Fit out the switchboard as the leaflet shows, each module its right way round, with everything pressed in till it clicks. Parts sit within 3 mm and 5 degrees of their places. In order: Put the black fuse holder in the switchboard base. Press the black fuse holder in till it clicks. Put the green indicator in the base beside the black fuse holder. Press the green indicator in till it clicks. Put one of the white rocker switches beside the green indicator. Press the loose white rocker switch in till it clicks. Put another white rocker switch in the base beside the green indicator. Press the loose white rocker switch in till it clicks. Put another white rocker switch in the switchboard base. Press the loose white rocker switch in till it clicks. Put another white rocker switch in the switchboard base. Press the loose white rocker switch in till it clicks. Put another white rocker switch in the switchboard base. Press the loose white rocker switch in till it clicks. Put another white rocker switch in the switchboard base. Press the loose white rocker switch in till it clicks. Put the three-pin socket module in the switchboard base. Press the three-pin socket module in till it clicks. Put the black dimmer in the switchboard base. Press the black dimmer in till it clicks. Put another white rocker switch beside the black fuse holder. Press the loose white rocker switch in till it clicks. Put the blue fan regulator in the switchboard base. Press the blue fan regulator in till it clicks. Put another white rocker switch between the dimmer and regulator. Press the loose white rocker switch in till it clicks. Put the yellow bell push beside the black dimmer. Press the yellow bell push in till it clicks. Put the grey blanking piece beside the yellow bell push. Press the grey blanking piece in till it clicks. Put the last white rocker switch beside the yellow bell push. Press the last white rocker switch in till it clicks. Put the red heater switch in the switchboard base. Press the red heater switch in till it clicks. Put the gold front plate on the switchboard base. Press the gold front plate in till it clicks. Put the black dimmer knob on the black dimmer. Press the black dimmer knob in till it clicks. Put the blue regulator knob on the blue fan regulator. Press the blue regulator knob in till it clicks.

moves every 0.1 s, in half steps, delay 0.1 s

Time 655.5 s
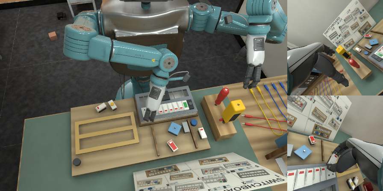C559 R513681342500600499460499408039t515520624i521574625m504574625e452613366 L586644361500600500490500600096t515512623i521394624m504394625e631644414

R597500585503450500500e558558487
R598500584502450499500t501521495i499487497m501492498e560556493
R593502580502454499500m501493498
R588506577500458500500t501520495i500488497
R567516559499466498500
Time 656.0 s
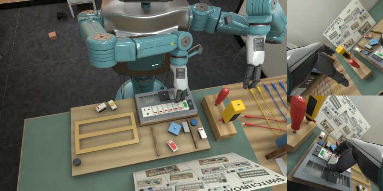C559 R538681364499600500503500400039t515519624i521574625m504574625e469622366 L586644361500600500490500600096t515512623i521394624m504394625e631644414

R538530534500480497500t501521495i500487497m500492498
R514530512502492499500t502523495i499486497
Rt502525494i499485497m500491498
R501504502
R500500500
